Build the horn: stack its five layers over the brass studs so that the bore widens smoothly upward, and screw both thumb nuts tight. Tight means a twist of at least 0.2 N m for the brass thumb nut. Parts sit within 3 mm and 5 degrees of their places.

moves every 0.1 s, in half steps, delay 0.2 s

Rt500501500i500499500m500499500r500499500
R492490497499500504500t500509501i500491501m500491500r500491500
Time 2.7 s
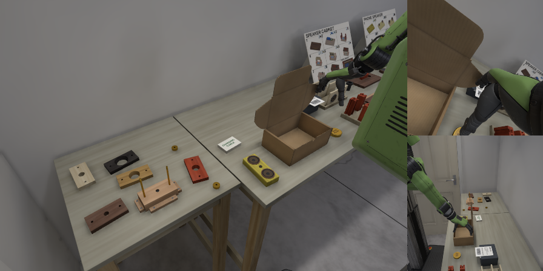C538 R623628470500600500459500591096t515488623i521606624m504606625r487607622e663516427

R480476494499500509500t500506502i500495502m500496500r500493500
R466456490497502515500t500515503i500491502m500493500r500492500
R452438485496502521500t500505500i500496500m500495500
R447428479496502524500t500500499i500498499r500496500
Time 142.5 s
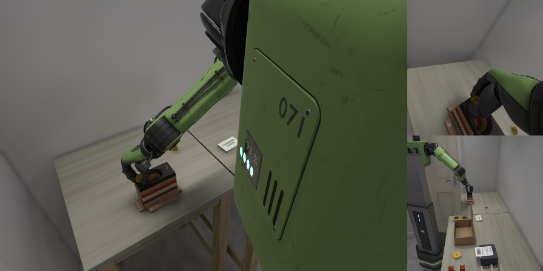C538 R448642377500600500418500557016t516533623i523562624m506565625r490543556e527564396

R498504506498580496500
R501504506499580497500
R501502506501580498500
R501504506503580499500
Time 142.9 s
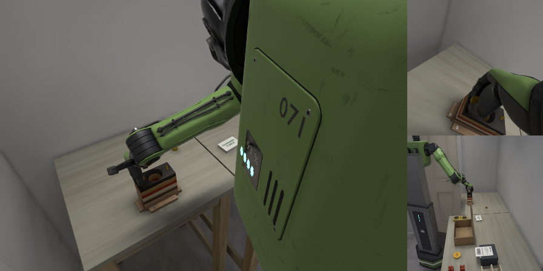C538 R448642377500600498463502593016t516532624i523561624m507565624r490543556e523580384

R502504504504570498500t499512496i500500501m499492497
R503504502504554498500t499510497i500502501m499493498
R503504502503536499500t500505499i500501500m500496499
R503504502503520499500t500499500i500499499m501499500
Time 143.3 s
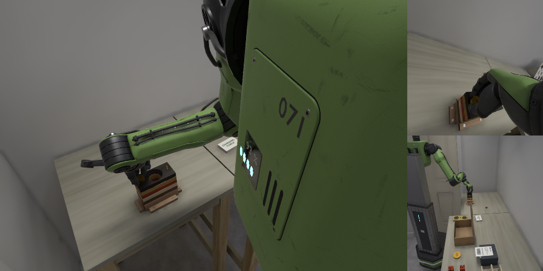C538 R447642378500600500515500599016t516532624i523562624m506565624r490543556e513588375

R503504502501510498500t500498500i500500499m500501500
R503504502500506500500t500497500i500502500m500502500
R503504502500494500500t500496500i500504500m500504500
R503504502498476499500t500492501i500506501m500506500r500499502
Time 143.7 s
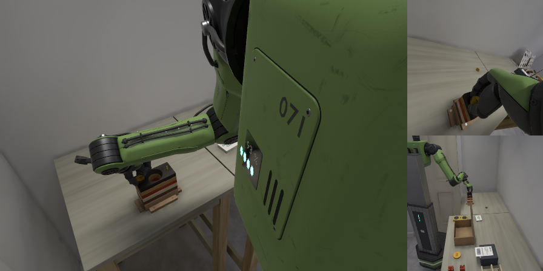C538 R447642378500600501527499596018t516530623i523562623m507566624r490543556e512589373

R503502502496454499500t499490501i500506501m500508501r500499505
R503502499496430499500t498489501i500505501m500507501r500499505
R504502498497416501500t498491501i501506501m500506501r500499506
R502504497499414502500t499497500i501505501m500505501r500499505
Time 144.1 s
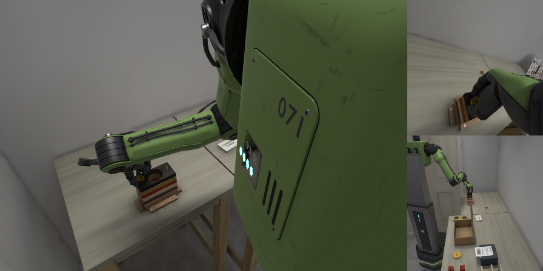C538 R448642378500600499501501600031t516524624i523568624m507572624r490542559e519584379

R499504497500414500500t500501500i501504501r500499504
R498504496502414501500t500504500i500502501m500501501
R498506496501412503500t501510499i500497500m500497500r500499500
R501506498499412502500t501515497i499493499m500493498r500500497
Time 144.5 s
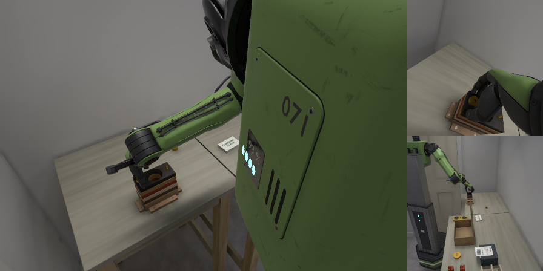C538 R448642378501600500440501580040t515519624i524573625m506576625r490540565e527569393

R503506502498414499500t500519496i499491498m500491498
R499504504499412497500t499515496i499492498m500492498r500500497
R496504507501412498500t497491502i501504501m500501502r500500503
R496504507502414501500t496487503
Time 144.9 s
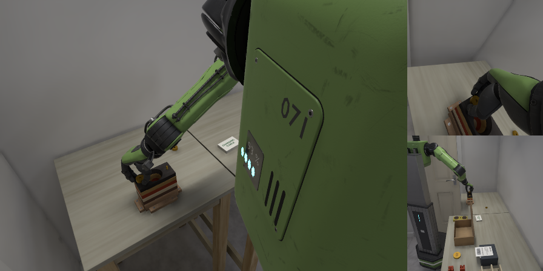C538 R448642377501600500403501525019t518533622i523565624m506568623r490540563e520548406

R497502508501424506500t495490503i501504502m500501502
R501504510502444508500t494493501m500501501
R502506511502466508500t495497501i500495500m500495500
R502506511503484507500i500494500m500495500
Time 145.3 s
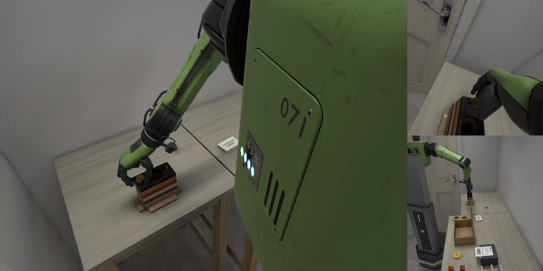C538 R448642377499600500406499465028t520526624i524569626m506569626r490540566e512538409

R499506512t495497501m500495500
R497506512502500501500t495501500i500499499m500499499
Rt496507498i499497498m500498498r500500498
Rt496513496i499494497m500495497r500500497
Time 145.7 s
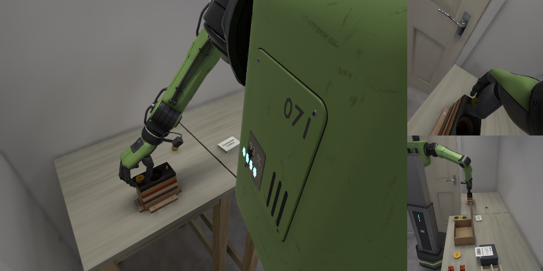C538 R448642377496600501411496454020t521529624i524564626m506564625r490540566e512538409

Rt496514496i499494498r500500497
Rt495511497i500497499
Rt495502500i500503501m499500500r500500501
Rt494494501i501509502m500505501r500500503
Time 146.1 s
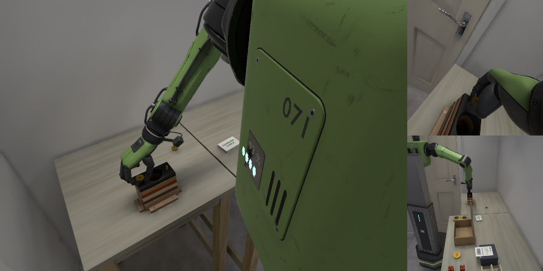C538 R449642377496600501412497453014t521532623i523560623m507564624r490540563e512538409

Rt494491502i501510502m500507501r500500503
Rt493489502m500506501
Rt491489501i500503500
Rt490489501
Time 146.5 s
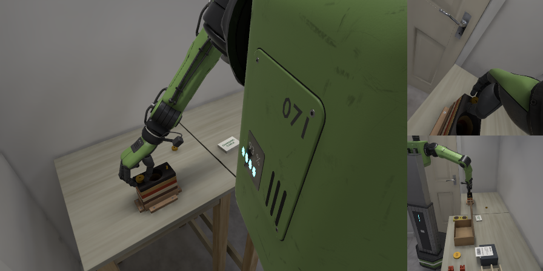C538 R448642377496600501412496453024t521530623i524569625m506569625r490540565e512538409

Rt490489501
Rt489490501
Rt489489501
Rt488489501
Rt488488501
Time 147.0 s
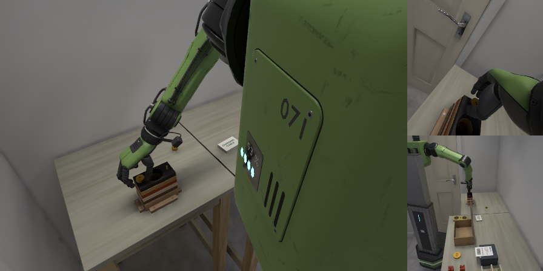C538 R448642377496600500412496454029t518526624i524570625m506571625r490540566e512538409

hold
R500504514501502498500t488488501
R501500513500502493500t488487501
R501498510500502493500t491490500
R497496501499500497500t505504500
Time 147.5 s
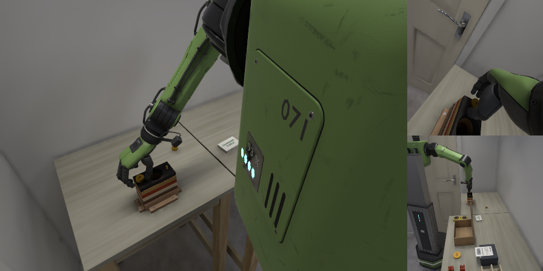C538 R449642378498600500411499454039t507516625i524570625m506571625r490540566e510536409

R499496497t509508500
R501496496t508508500
hold
Rt501507499i500495500m500495500
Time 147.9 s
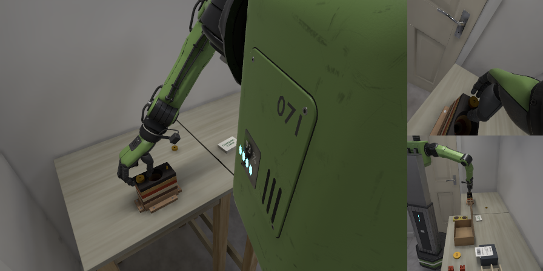C538 R448641378500600500411500454034t514521625i524570625m506571625r490540566e509535410

hold
Rt500505500i500495500m500495500
Rt500504500i500496500m500496500
Rt500501500i500499500m500499500
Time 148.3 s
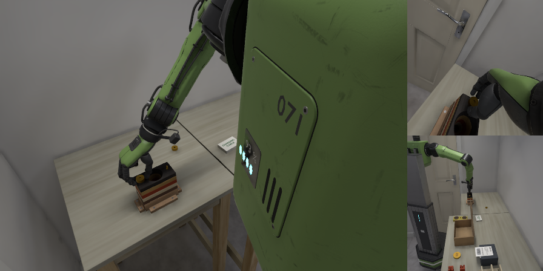C538 R448641378500600500411500454024t515527624i524566625m506566625r490540566e508535410

R500500500t501507498i499498499m500498499r500500498
Rt502513496i499495498m500495497r500500497
Rt502517495i499494498m500493497
Rr500500497
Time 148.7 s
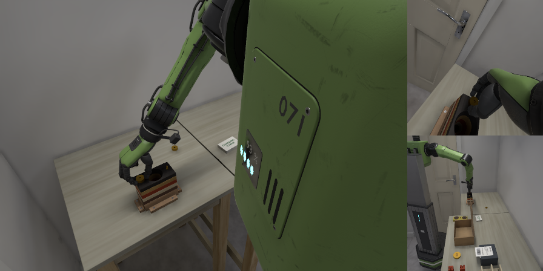C538 R448641378500600500411500454019t515529624i523563625m506564625r490540564e509535410

Rt501516495i499493498m500492497r500500497
Ri499492498
Rr500501497
Ri499493498
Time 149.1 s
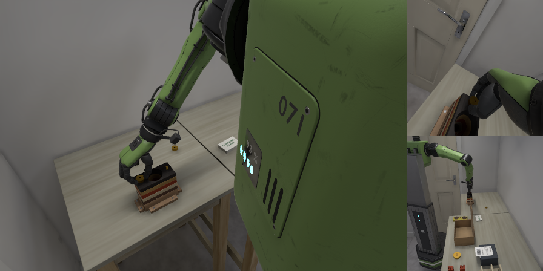C538 R448641378500600500411500454017t515530624i523562624m506563624r490540560e509535410

R498500499499508497500
R498500499501522496500t501517495m499493498r500501498
R497500498503540495500
R498500499505560496500
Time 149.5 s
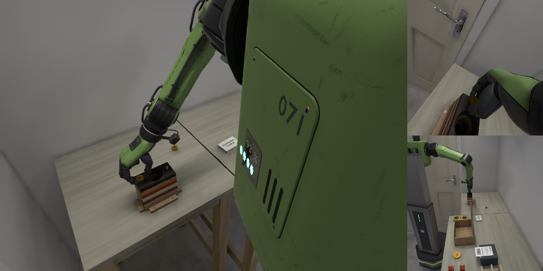C538 R448641378501600500408501461017t514530624i524561625m506563624r490542558e509535410

R500498500503570499500t502516495i499494498m500494498r500501499
R500498500501574503500t502515496i499495499
R503500499499574504500t502514496m500495498
R503500499499574504500t502513496i499495499
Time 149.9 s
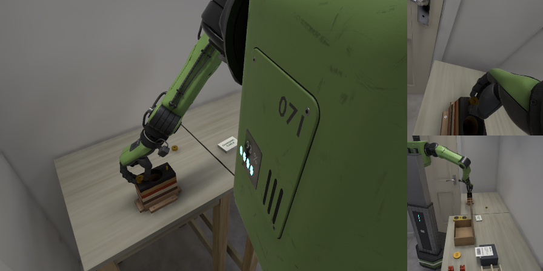C538 R448641378503600501401502510017t514530624i524562625m506563625r490543556e517544407

R501500498501574503500t502511497
R499500497502574501500t502510497i499495498
R499500497500572500500m500495498
R500500500498572499500t502509497
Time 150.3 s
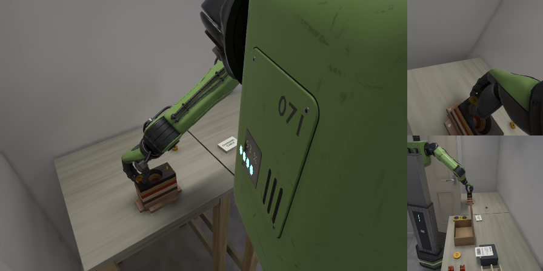C538 R448641378500600500422500562017t514530624i524562625m506563625r490543556e527563397

R499500502499572497500t502510497
R499500502499572497500t502512497i499493498m500493498
R499498502501574498500t502515496
R499498502501574498500i498492497m500492497
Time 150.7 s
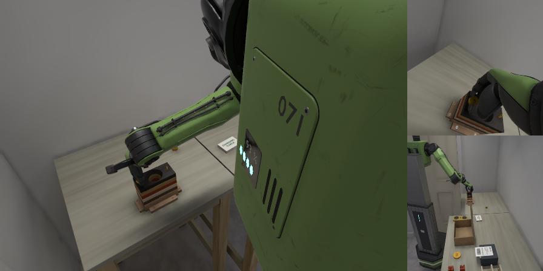C538 R448641378500600498466502594017t515530624i524562625m506563625r490543556e524578385

R499500502503564499500t501508498i499496499m500496498
R499500502504550501500t500499500i500501500m500500499
R501498503503532499500t500499500m500501500
R501500503503516499500t500498500i500502500m500502500
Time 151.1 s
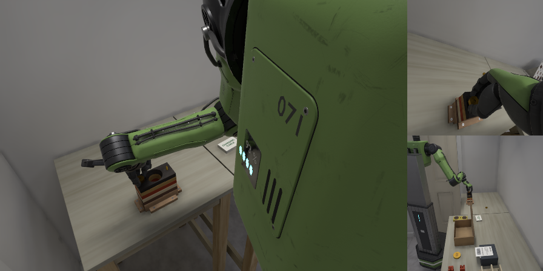C538 R448641378500600500514500599018t514530624i524563625m506564625r490543556e515587376

Rt501497500i500503500m500503500
R501500503500502500500t501495500i500506500m500506500r500500501
R501500503500492500500t501494500i500506500m500506500r500498505
R500498500498474499500i500505500r500497506
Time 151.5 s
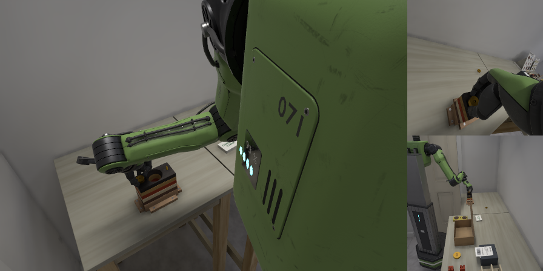C538 R448641378500600501521499598026t515526624i524567625m506568625r490543556e513588375

R501498498496452499500m501502500r500498507
R501500498497430501500
R501500498497418501500r500500503
R502500497500414500500
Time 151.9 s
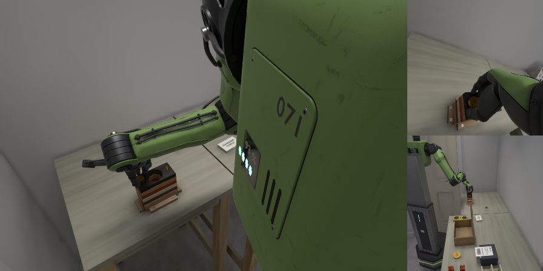C538 R448641378500600499487501599035t515521624i524572625m506572625r490540564e520583381

R502500497502414501500r500500501
R499502497501414503500
R499502497499414502500
R503500499498414499500
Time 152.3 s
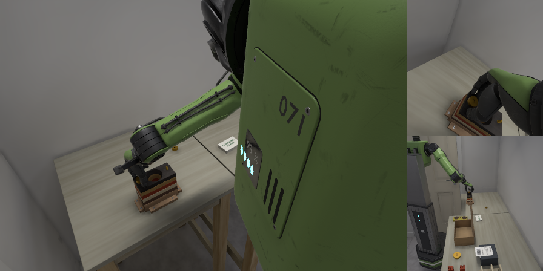C538 R448641378500600500429500570035t515521624i524572625m507572625r490540566e527567395

R502500501499414497500t500501500
R497500501499414494500t501507499i499498500m500497499r500500499
R496500499499414494500t500502500i499500500m500499500r500500501
R497500501498414499500t500508499i500497500m500496500r500500499
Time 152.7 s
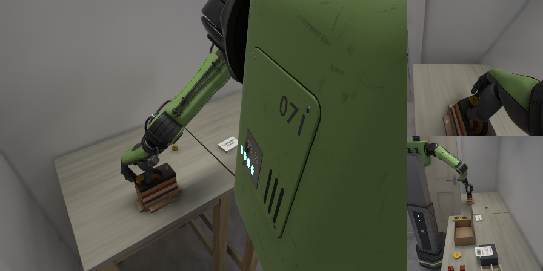C538 R449641378502600501401502512033t515523624i524571625m507571625r490540566e518545407

R499500502496424502500t500498501i500501501m500501501r500500501
R502498501497444508500t500504500i500498500m500498500r500500499
R502498501497466508500t500509498i500496499m500496499r500500497
R502498501499484504500t501517496i499491498m499492498
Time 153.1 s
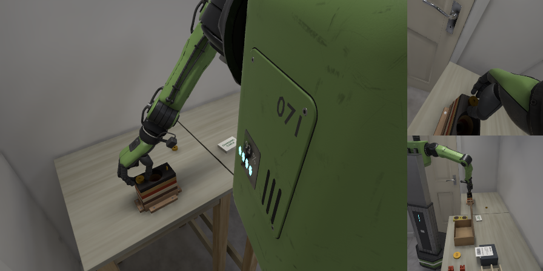C538 R448641378500600501410500457029t515526624i523571625m507570625r490540566e509536410

Rt501515496m499493498r500500497
Rt501514496i499493499m500494498r500500497
Rt501514496i500493499
Rt501515496i500493499m500495499r500501497
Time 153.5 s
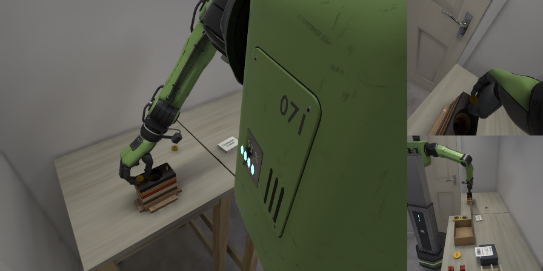C538 R449641378498600501413499451018t516531623i523565624m506564624r490540561e509535410

Rt501516495i499493498r500501497
R498500496499508497500t501517495i499493498m500495499
R498500496499524494500r500501498
R495500497500542493500r500501498
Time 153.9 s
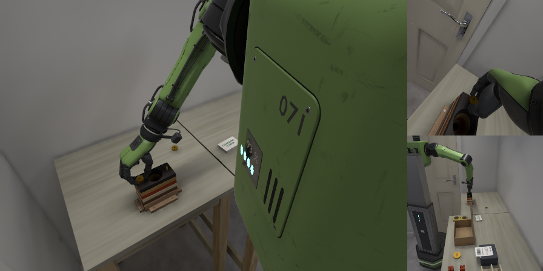C538 R449641378499600500412499452017t515531624i523564625m506563624r490541558e509535410

R497500498503562495500
R498500499504574498500t504517494r500501499
R498498499502576501500
R498500499499578504500
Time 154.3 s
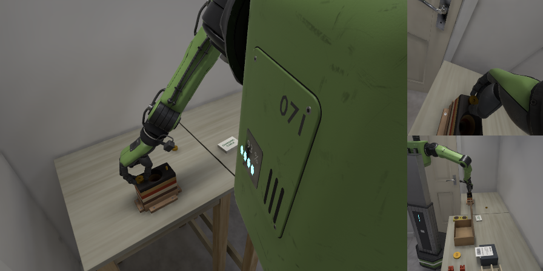C538 R448641378503600501400503492017t514531624i523563624m506563624r490543556e514540409

R499500497498578506500
R499500497499578504500
R498500496499578502500
R497500498500578500500
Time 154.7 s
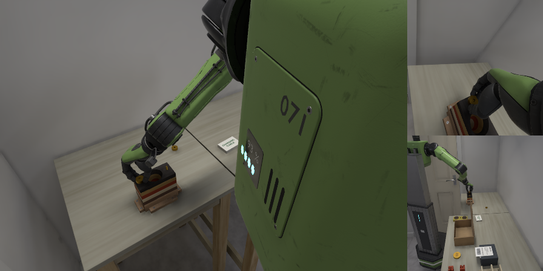C538 R449641378500600500412500547017t515531624i524564625m506563624r490543556e525556401

R496500499498576499500
R496500499498576499500
R496498499498578499500
R496498499498578499500
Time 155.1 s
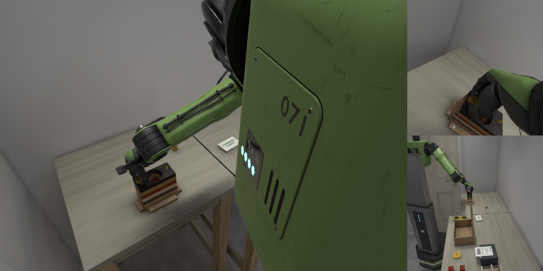C538 R449642378500600499451501587017t515531623i524564625m506563624r490543556e526574389

R497500501501578498500t505517495i499493498
R497500501503568499500t502509498i499496499m500497499
R497500501503552499500t499500500i500499500m500499500
R497500501503536499500t500499500i500502500m500501500
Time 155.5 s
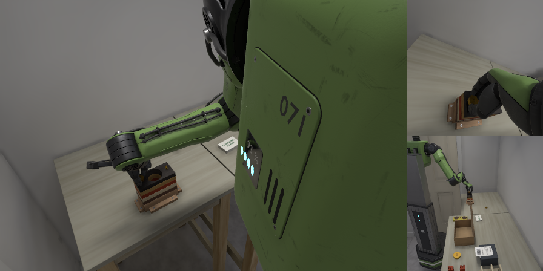C538 R448641378500600499504501600017t515531624i523564625m506563624r490543556e517585378

R499500502502520501500t501498500i500503500m500503500
Rt502497500i500505500m500504500
R500500500500504500500t502494500i500506500m500507500r500499502
R500500500500494500500t502494500r500498506
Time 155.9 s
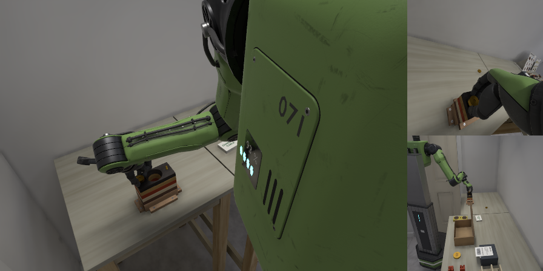C538 R448642378500600501520500598025t514527624i523567625m507566624r490543556e514588375

R500498500498476499500r500497507
R501498498496452499500i500501501m500502501r500498506
R501500498497430501500r500500504
R501500498497418501500r500500503
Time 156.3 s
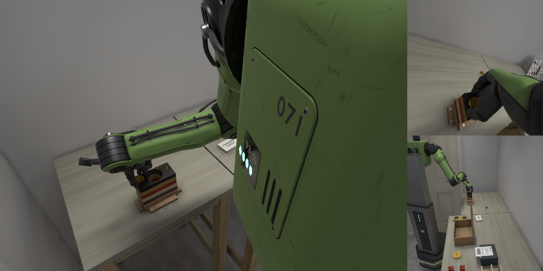C538 R448642378500600499502501600035t515521624i524572625m507572625r490540563e517585378

R502500497500414500500t499500500
R502500497501414503500
R501500496501414503500
R502500497501414503500
